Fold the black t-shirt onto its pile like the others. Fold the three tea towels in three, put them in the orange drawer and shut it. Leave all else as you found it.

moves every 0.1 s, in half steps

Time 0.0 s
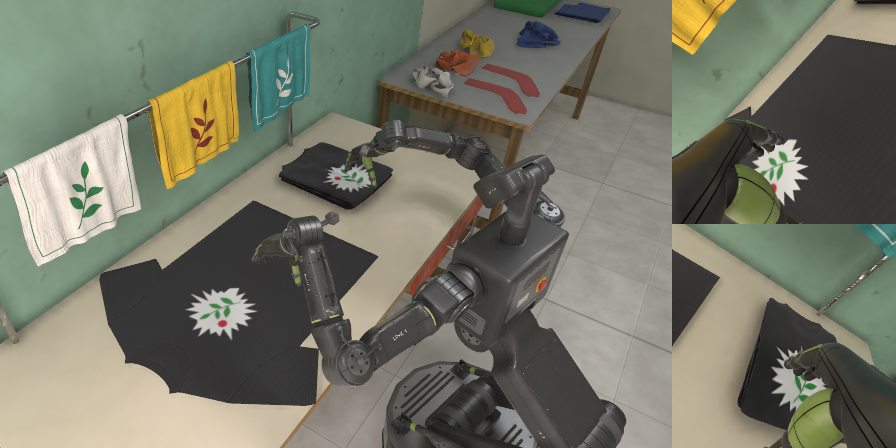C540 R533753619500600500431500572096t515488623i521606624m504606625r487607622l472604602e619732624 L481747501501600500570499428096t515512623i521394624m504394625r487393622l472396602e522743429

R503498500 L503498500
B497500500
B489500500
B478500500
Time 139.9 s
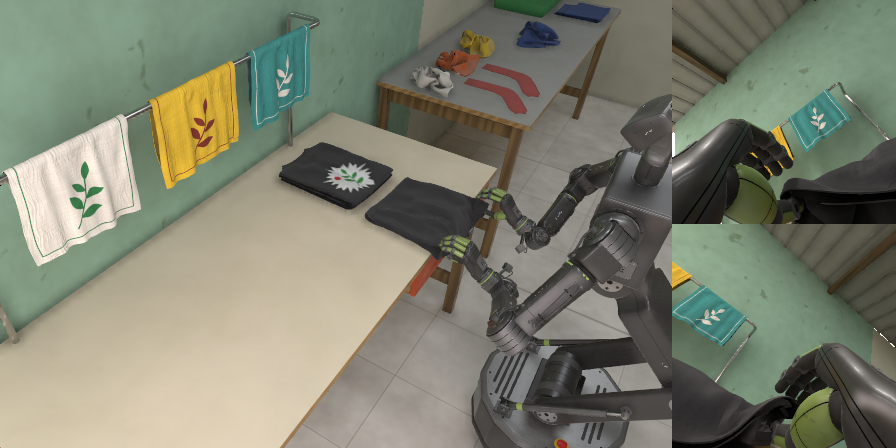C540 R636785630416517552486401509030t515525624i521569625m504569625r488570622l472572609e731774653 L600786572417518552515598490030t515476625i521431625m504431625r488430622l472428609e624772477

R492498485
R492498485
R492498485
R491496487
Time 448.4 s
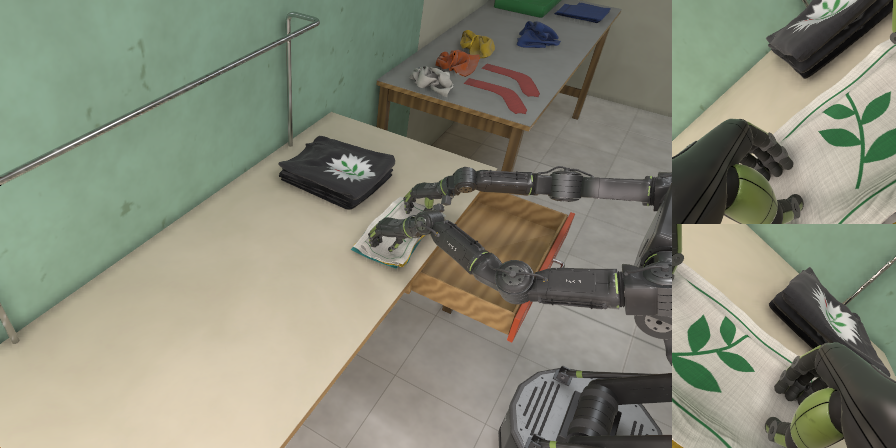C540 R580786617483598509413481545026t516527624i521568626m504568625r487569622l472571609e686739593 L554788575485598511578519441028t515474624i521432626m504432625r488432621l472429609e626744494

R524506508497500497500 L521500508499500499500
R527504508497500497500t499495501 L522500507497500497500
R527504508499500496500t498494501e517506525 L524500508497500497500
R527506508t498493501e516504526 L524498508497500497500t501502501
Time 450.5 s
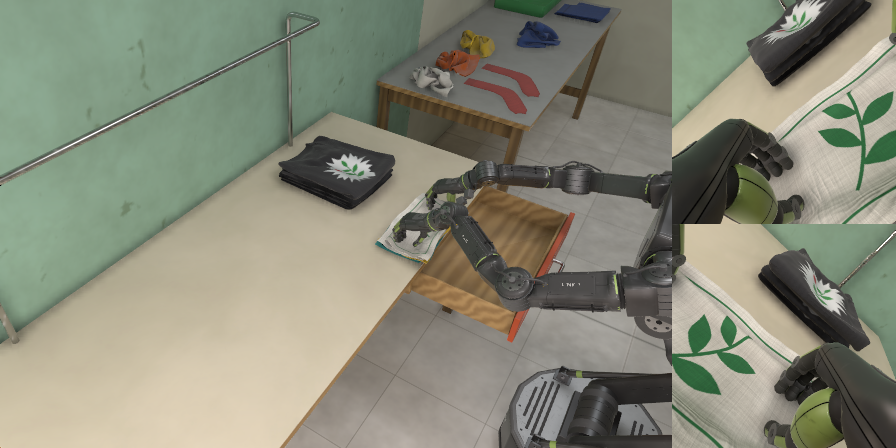C540 R599786623487599507412485545029t514524625i521568626m504568625r487569622l472571609e704748614 L573788582489599509579514440029t515475624i521432626m504432625r488432621l472429609e626748491

R529504511t498497500 L527500508
R529504511t499497500 L528500507
R531504510t499497500 L527500508t500502501
R531504510 L527500508
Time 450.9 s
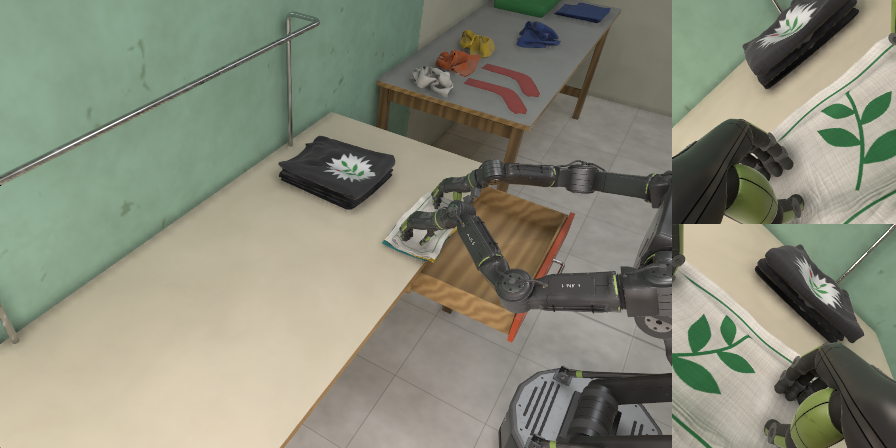C540 R605786625487599507412485545029t515525624i521568626m504568625r487569622l472571609e710749618 L579788584489599509579514440028t515475625i521432626m504432625r488432621l472429609e627749491

R529502511 L528500510
R531502510 L528500510
R531502510t498497500 L527500508
R529502511 L528500507
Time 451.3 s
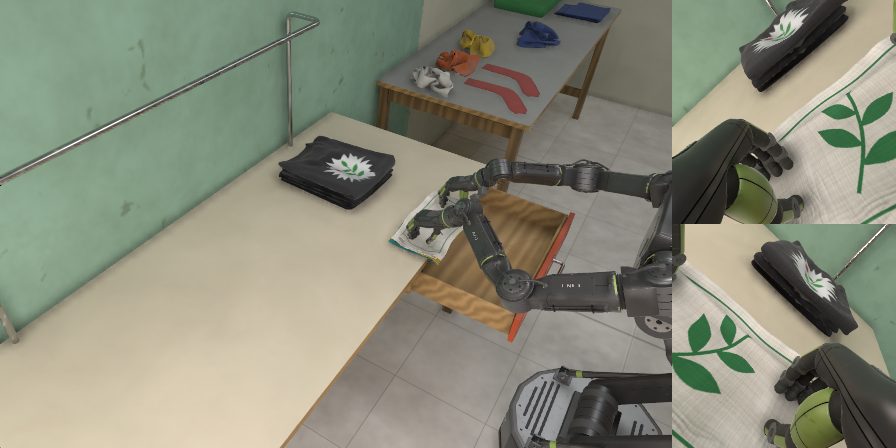C540 R611786627487599507412485545029t515525624i521568626m504568625r487569622l472571609e715750621 L584788586489599509579514440028t515475625i521432626m504432625r488432621l472429609e628750492

R529502508t499498500 L528500507t501502500
R527502508 L527500508
R518502505 L515500505
hold
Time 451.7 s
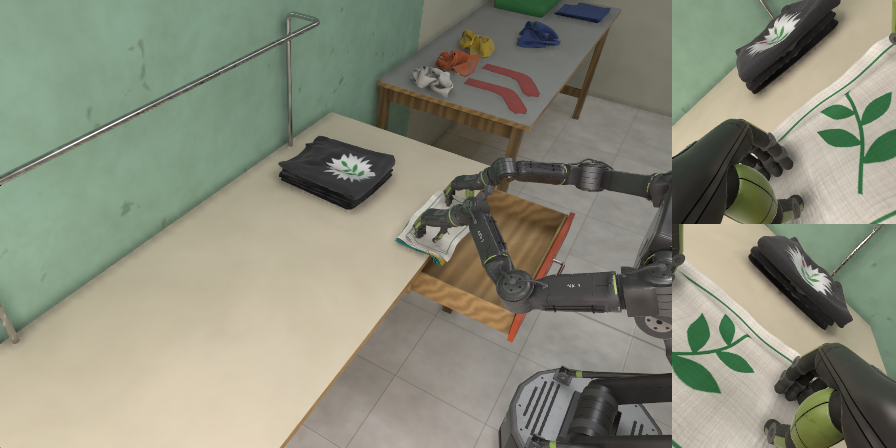C540 R615786629487599507412485545029t515525624i521568626m504568625r487569622l472571609e719751624 L589788588489599509579514440028t515475625i521432626m504432625r488432621l472429609e629751493

Rt499498501 Lt501502500
L501500499500500500500
Rt499498501
hold
Rt499498500
R503502500
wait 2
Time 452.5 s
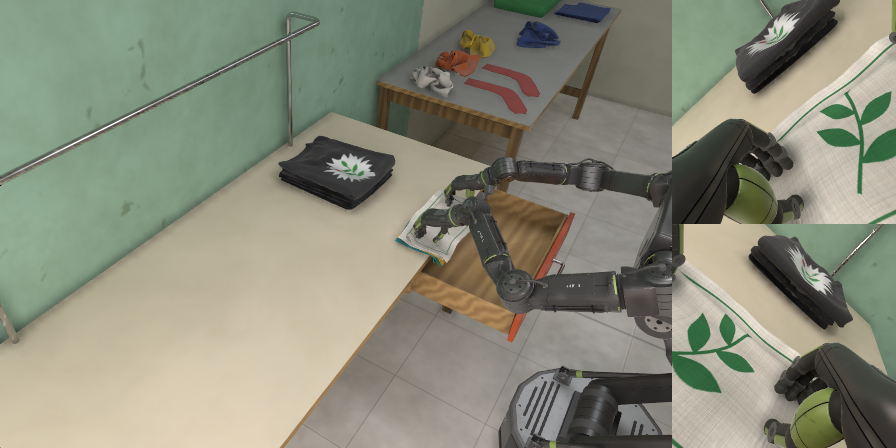C540 R615786629487599507412486545028t515525624i521568626m504568625r487569622l472571609e719751624 L589788588489599509579514440028t515475624i521432626m504432625r488432621l472429609e629751493

R503496500 L500492500t502502500
R503488500e498490504 L501484499
R504478499501500501500e504488507 L501472499503500503500
R506468497503500506500e504490507 L502464496504500504500t500499500
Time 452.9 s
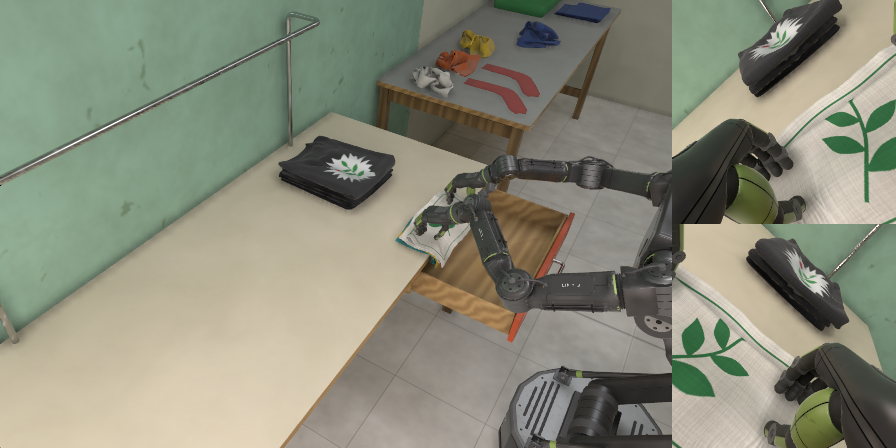C540 R616784629486599507412485545030t514524625i521568626m504568625r487569622l472571609e720749625 L589784588488599510579516440030t517477624i521432626m504432625r488432621l472429609e628751493

R506464495504500507500t501501500 L506462495504500507500t499498500
R506464495504500507500t501502500 L506464495505500509500
R504472496504500507500 L506472495505500506500t499499500
R504480496504500507500 L504482496504500504500
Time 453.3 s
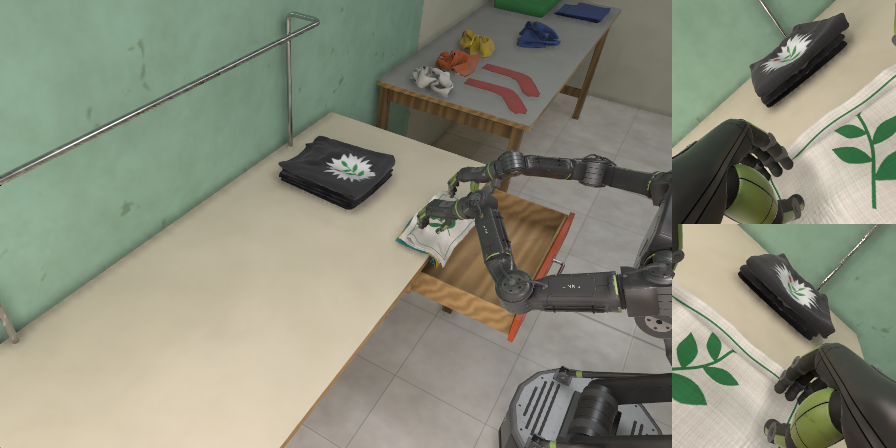C540 R616777629481598510413478544028t515525625i521568626m504568625r487569622l472571609e722748626 L590778587483598513578522441028t516475624i521432626m504432625r488432621l472429609e627749490

R503488497 L503490497
hold
hold
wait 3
R499498496 L500498497
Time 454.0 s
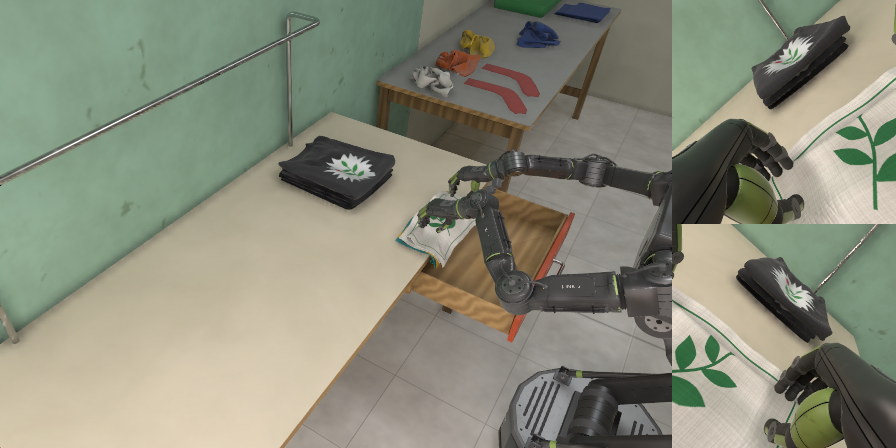C540 R617776629480597510413477544028t515525625i521568626m504568625r487569622l472571609e723748627 L590777587482597513578522441028t515475624i521432626m504432625r488432621l472429609e627749490

hold
hold
L500498497
hold
R503496497t500495500i500505500m500506500r500505500l500505500 L500496497501500501500t500506500i500494500m500494500r500494500l500494500
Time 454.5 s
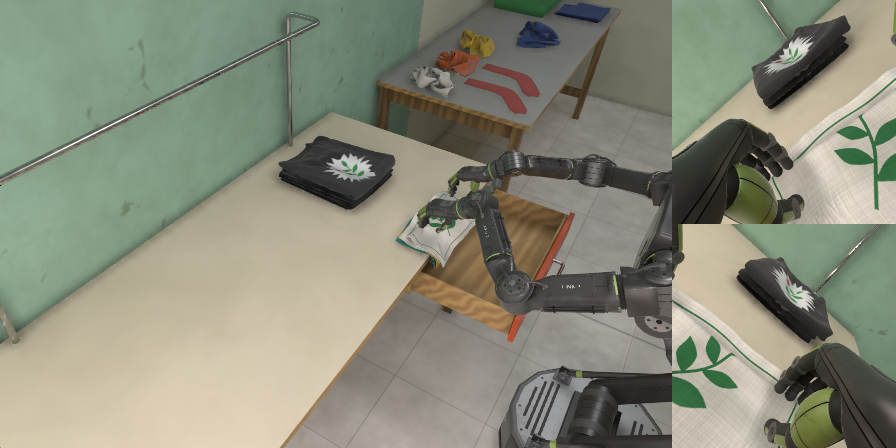C540 R616776629480597510413477544028t515525625i521568626m504568625r487569622l472571609e722748627 L590777587482597514578522441028t515475624i521432626m504431625r488431621l472429609e627749490

R507488496503500506500t500483500i500517500m500516500r500513500l500516500 L505490493505500506500t500518500i500482500m500484500r500483501l500482500e496500490
R513480494506500513500t500476500i500524500m500523500r500521501l500520499 L510480488508500512500t500524500i500476500m500480501r500481501l500479499e495502480
R522474488510500520500l501515499 L519474482513500518500m500481500r500484501l501485498e496510469
R529470484513500526500m500511499r500512499 L526472479517500522500r500489499l501494498
